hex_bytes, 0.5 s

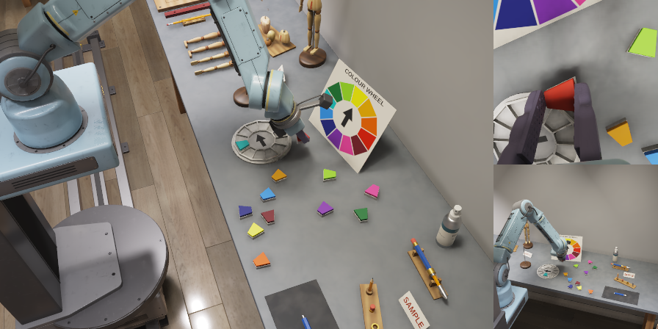R 73 852 829, 42 90 15, 31 1 -95, 29. Camera 1576, -5 75 66, 100 7 0

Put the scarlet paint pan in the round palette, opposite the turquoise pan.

7ED6E27FEA1C8293CFAAF
